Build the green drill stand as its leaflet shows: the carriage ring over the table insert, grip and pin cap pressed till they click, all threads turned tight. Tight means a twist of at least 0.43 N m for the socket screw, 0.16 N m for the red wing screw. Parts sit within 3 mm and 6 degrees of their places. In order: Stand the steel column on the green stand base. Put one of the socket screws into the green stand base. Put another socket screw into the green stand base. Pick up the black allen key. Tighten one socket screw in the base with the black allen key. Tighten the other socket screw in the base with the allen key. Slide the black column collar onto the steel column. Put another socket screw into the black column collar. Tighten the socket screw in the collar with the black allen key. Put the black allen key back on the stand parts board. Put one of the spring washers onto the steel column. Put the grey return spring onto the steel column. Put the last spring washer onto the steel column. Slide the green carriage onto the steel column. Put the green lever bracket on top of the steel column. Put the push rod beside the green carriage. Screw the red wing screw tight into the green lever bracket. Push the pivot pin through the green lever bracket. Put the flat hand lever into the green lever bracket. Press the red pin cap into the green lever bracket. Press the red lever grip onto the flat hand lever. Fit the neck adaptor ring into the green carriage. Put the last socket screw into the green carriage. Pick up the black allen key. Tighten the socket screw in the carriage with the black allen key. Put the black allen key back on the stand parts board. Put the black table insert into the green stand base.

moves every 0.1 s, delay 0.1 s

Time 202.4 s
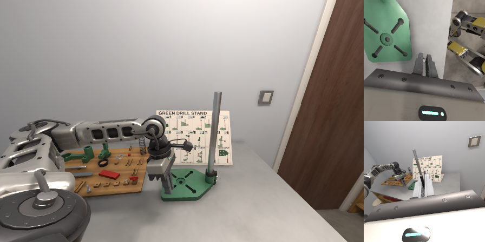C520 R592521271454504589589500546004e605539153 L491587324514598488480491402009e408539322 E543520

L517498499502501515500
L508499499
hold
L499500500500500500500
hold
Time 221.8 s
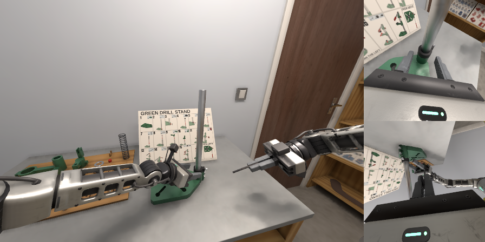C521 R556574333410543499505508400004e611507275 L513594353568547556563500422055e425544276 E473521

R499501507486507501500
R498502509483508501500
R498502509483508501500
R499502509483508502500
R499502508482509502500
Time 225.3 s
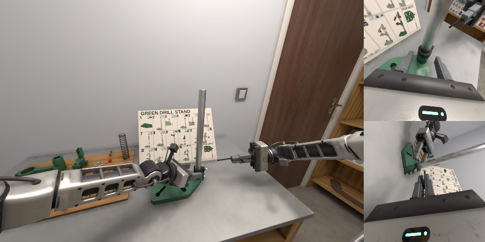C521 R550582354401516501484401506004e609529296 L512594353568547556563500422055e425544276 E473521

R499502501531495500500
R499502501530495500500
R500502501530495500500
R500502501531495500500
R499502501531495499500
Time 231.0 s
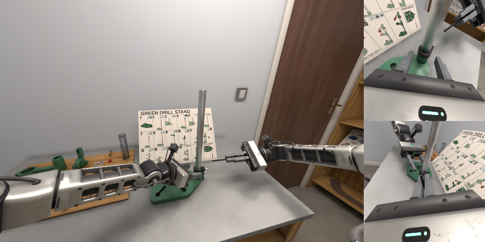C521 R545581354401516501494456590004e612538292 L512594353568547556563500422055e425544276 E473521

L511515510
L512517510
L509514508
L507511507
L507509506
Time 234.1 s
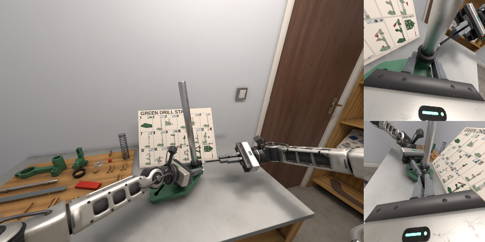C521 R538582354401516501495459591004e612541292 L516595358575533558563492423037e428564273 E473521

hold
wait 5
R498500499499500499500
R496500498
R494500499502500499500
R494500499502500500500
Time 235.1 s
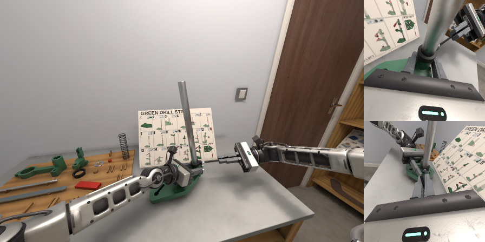C521 R536583354401517501494459591004e612541292 L516595358575533558563492423037e428564273 E473521

R496500500493502500500
R498500500482503500500
R498500500476504501500
R498500501475504501500
R499499501483503500500
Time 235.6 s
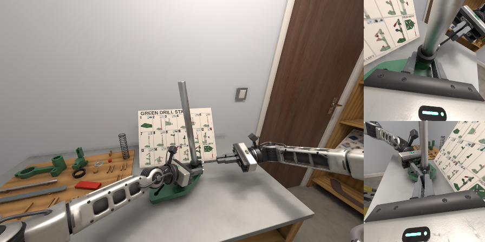C521 R535583354401517502499484599004e612542292 L516595358575533558563493423037e428564273 E473521

R500499500
hold
hold
R500500500491502500500
R500500500483503501500
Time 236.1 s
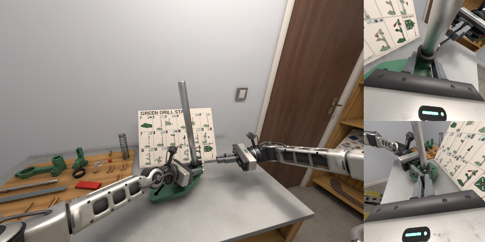C521 R535583355401517502501495600004e612542292 L516595358575533558563493423037e428564273 E473521

R500499501479503501500
R500499501479503500500
R500499501479504500500
R500500500479504500500
R500500501479504500500
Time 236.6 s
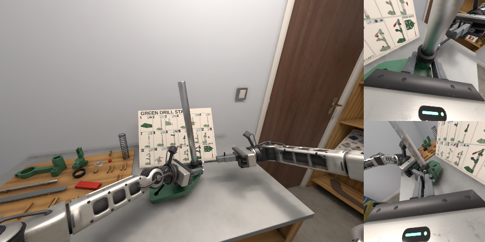C521 R535583355401517502507534594004e612544292 L516595358575533558563492423037e428564273 E473521

R500501501479504500500
R500501501479504501500
R500500501479504501500
R500500501479503500500
R500500501479502500500
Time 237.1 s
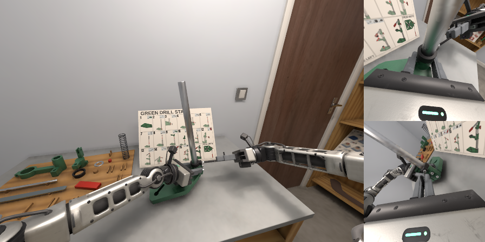C521 R535583356401517502513567573004e611545292 L516595358575533558563493423037e428564273 E473521

R500501501479503500500
R500500501479503500500
R500500501479502500500
R500501501479502500500
R500501501479503500500
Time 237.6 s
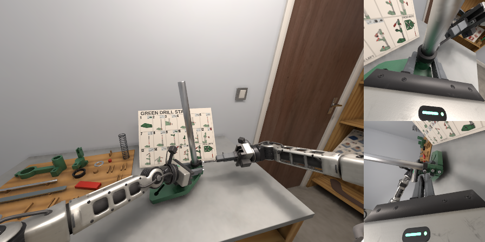C521 R536584357401517499515590540004e611548293 L516595358575533558563492423037e428564273 E473521

R500501500479503499500
R500501501479503499500
R500501501479502499500
R500501501479502499500
R500500500479503499500
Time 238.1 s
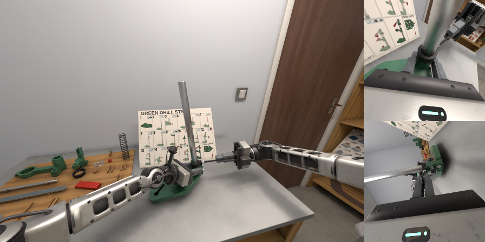C521 R536584358402517497517598497004e610551294 L516595358574534558563493423037e428564273 E473521

R500501500479503499500 L500497499
R500501500479503499500
R500501500479502499500
R500500500479502499500
R500500500479503499500
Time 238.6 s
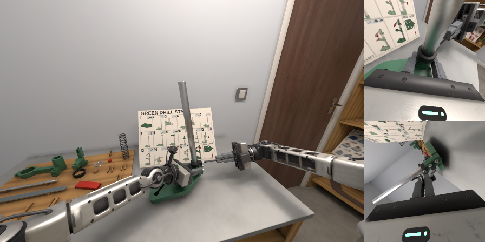C521 R536585358402517495518591462004e609552295 L516595358574534558563493423037e428564273 E473521

R500501500479503499500
R500501500479502498500
R500500500479502498500
R500500500479503498500
R500500500480503499500
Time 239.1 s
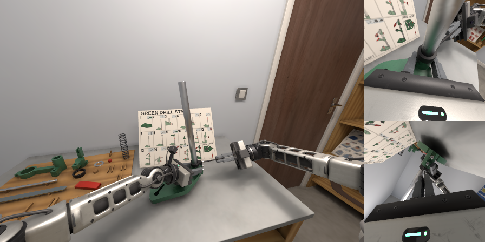C521 R536585358402517493517568429004e608553296 L516595358574534558563493423037e428564273 E473521

R500500499488502499500
hold
R500500500499500500500
R500500500
hold
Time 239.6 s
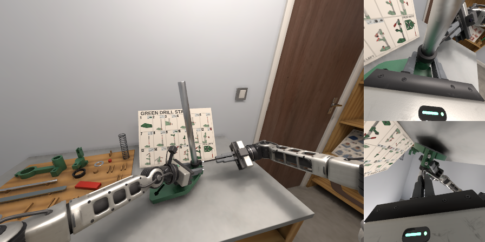C521 R536586358402517492516556419004e608553296 L516595358574534558563493423037e428564273 E473521

R500499499499500500500
R500500499492501499500
R500500499484502498500
R500500500480502498500
R500500500479502498500
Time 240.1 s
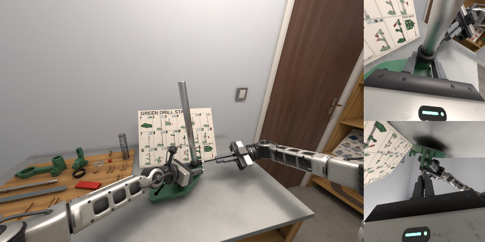C521 R536586358402517491515539409004e607554297 L516595358574534558563493423037e428564273 E473521

R500500499479502498500
R500500499479503498500
R500500499479503498500
R500500499479502497500
R500499499479502497500
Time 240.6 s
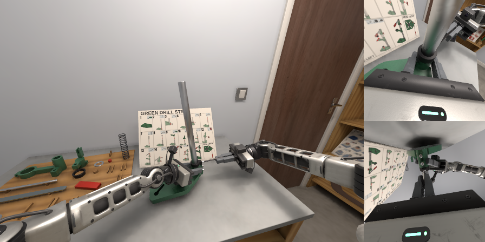C521 R536586358402517489511500401004e607554297 L516595358574534558563493423037e428564273 E473521

R500500499479503497500
R500499499479503497500
R500499500479502497500
R500499500479502497500
R500499499479503497500
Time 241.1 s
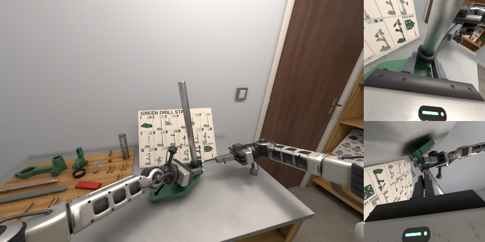C521 R536586358402517486507464407004e606554298 L516595358575534558563493423037e428564273 E473521

R500499499479503497500
R500499500479502497500
R500499500479502497500
R500499499480503497500
R500499499480503497500
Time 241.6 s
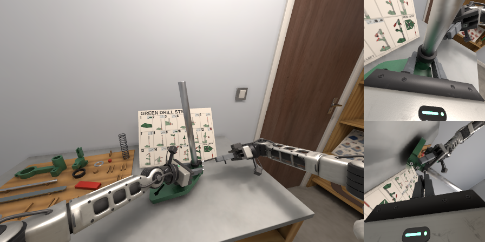C521 R536585358403517484499431428004e605554299 L516595358574534558563493423037e428564273 E473521

R500499500479502496500
R500498500479502496500
R499498500479503496500
R499499500479503496500
R500499500479502496500
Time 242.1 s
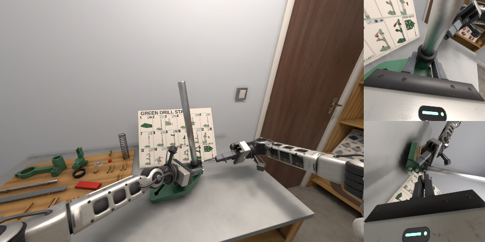C521 R535585358403517482490407464004e605554300 L516595358575533558563492423037e428564273 E473521

R500499500480503496500
R500498500480503496500
R500498499479503496500
R500498499480503496500
R500499499485503497500
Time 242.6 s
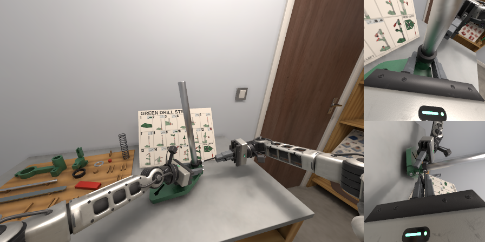C521 R535584358403517481482402502004e604554301 L516595358575534558563493423037e428564273 E473521

R499499500490502498500
R499499500493501499500e499491504
R499499499493501499500e499484506
R499499499493501499500e498483507
R500499499494501499500e498486505
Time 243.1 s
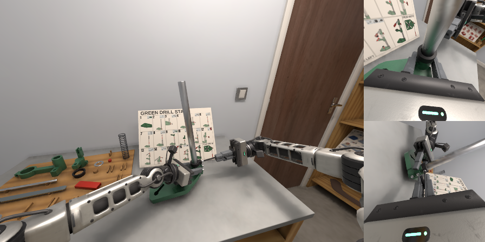C521 R535584358403517481480404518004e604548303 L516594358575533558563492423037e428564273 E473521

R500500500497501499500
hold
hold
hold
R503499499503499500500
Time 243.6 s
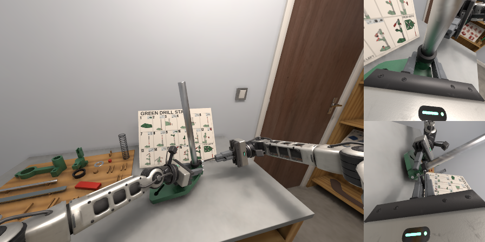C521 R535584358403517481479404521004e603547303 L516595358575534558563492423037e428564273 E473521

R506499500508498501500
R506500500519497504500
R502501500531495506500
R500501500537493507500
R500502500538493507500
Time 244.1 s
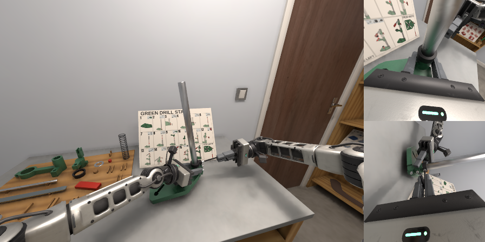C521 R537584358403517481485402486004e604547303 L516595358575533558563492423037e428564273 E473521

R500502500537493508500
R500501501537494508500
R500501501538494507500
R500501501538494507500
R500500501538493507500
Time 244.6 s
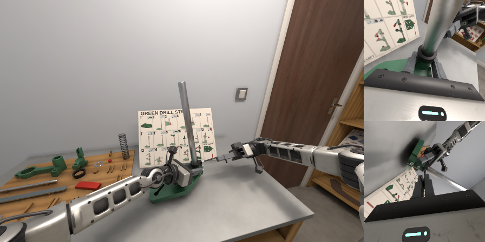C521 R537585359403517481503434425004e603549303 L516595358575533558563492423037e428564273 E473521

R500501501538493507500
R499500502538493507500
R499500502538493508500e497499504
R499499502538493508500
R500499502538494507500
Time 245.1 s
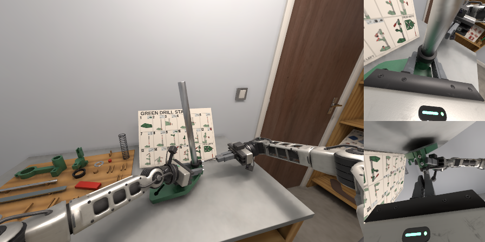C521 R537586360403517481520500402004e602550304 L516595358575534558563493423037e428564273 E473521

R500500501538494507500
R500498501538494508500
R499498501537493508500
R499498501537493507500
R499498501538494507500
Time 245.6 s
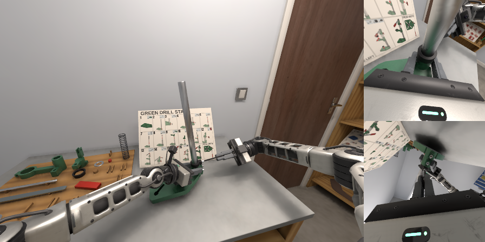C521 R537585361403517481526570434004e602551305 L516595358575534558563492423037e428564273 E473521

R499498501538494507500
R500498500538493507500
R500498500538493508500
R499497500538493508500
R499497499538494507500
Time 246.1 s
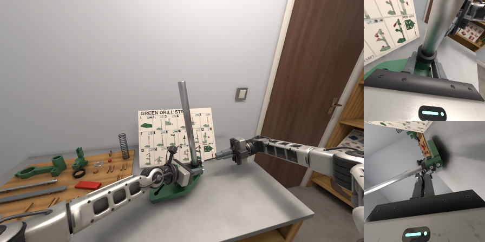C521 R536584361403517481519598492004e602552304 L516595358575534558563492423037e428564273 E473521

R499497499538494507500
R500498499537493508500
R500498499537493508500
R500498498538493507500
R500497498538493507500
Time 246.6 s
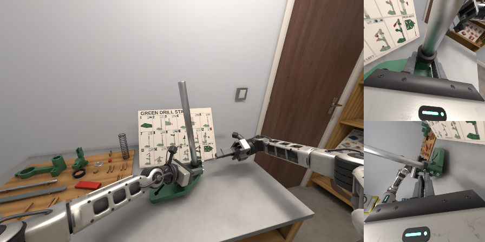C521 R536583361403517481503581559004e602553304 L516595358575534558563493423037e428564273 E473521

R500498498538494508500
R500499498538494508500e502497499
R500499497538493507500
R500498497538493507500
R501500497537493507500
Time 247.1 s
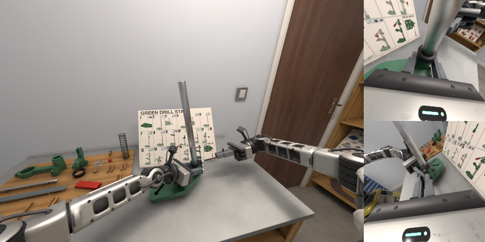C521 R536582360403517481485522596004e603552303 L516594358575534558563492423037e428564273 E473521

R501500498537493508500
R500499498538493508500
R500500497538494508500
R500501497535494507500
R498500498520496504500
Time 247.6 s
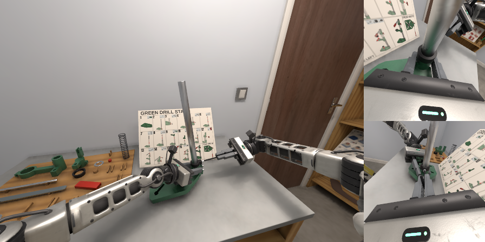C521 R536583359403517481475447581004e604553301 L516594358575533558563492423037e428564273 E473521

R495500499503499500500
R495500499490502498500
R498499500481504496500
R498499500476504495500
R498499501476504495500
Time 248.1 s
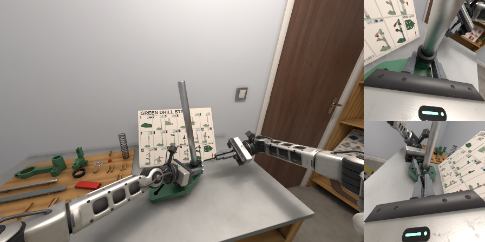C521 R535582359403517481476460588004e604553301 L516594358575534558563492423037e428564273 E473521

R500500501484503497500
hold
hold
R500500500485503497500
R500500501469506494500
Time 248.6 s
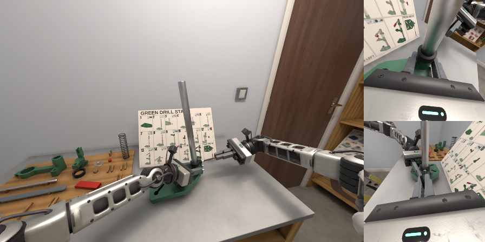C521 R535583359403517481479487597004e604553302 L516594358575534558563493423037e428564273 E473521

R500499502463507493500
R499499502463506493500
R499500501463506492500
R500501501463507492500
R500501501463507493500e498497504
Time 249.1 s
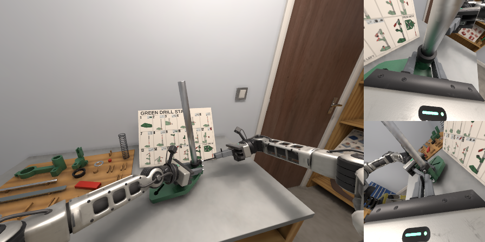C521 R535583360403517481494554584004e603553303 L516594358575534557563492423037e428564273 E473521

R500501501463507493500
R500501501463506493500
R500501501463506492500
R500501501463507492500
R500502500463507493500
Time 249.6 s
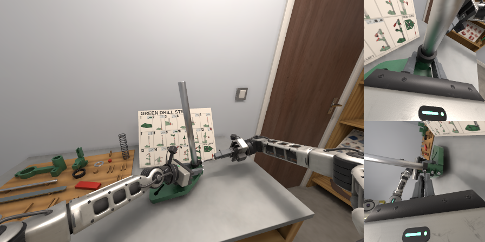C521 R535584361403517481510593536004e602552304 L516595358575534558563492423037e428564273 E473521

R500502500463507493500
R500502499463507493500
R500501499463507492500
R501501499463506492500
R501502499463506493500
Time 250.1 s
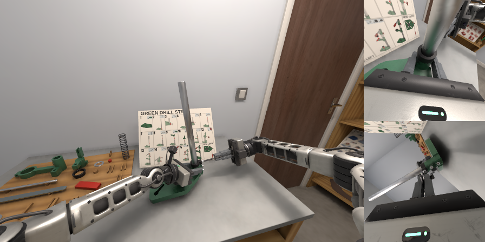C521 R535585361403517481523591466004e602552304 L516595358575534558563492423037e428564273 E473521

R500502498463507493500
R500501498463507492500
R500500498463506492500
R501501498463506493500
R501501498463507493500e501495500
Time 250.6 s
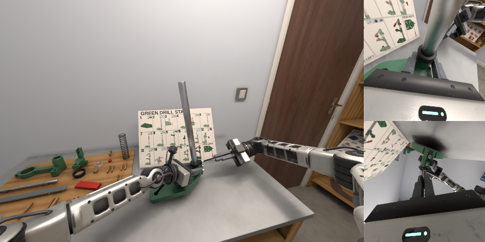C521 R535586360403517481524538411004e602551304 L516595358575534557563492423037e428564273 E473521

R500500497463507493500
R500499497463506492500
R500500497463506492500
R500499498463506493500
R500499498463506493500
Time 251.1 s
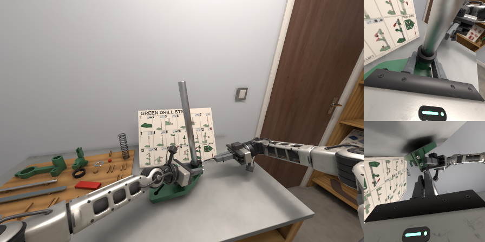C521 R535586359403517481514476404004e603549304 L516595358575534557563492423037e428564273 E473521

R500499498463506493500
R500499497463507492500
R500498498462507492500
R500498498462507493500
R500498498463507493500
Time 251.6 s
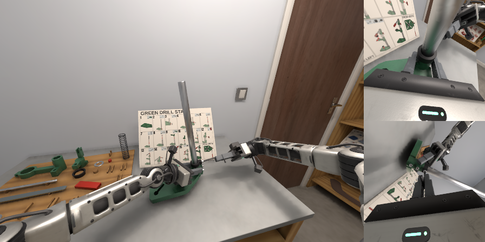C521 R535585358403517481497419442004e603548303 L516595358575534557563492423037e428564273 E473521

R500498499463506493500
R500497499463506493500
R499497499463506492500
R499497499466506493500
R500498500478504496500
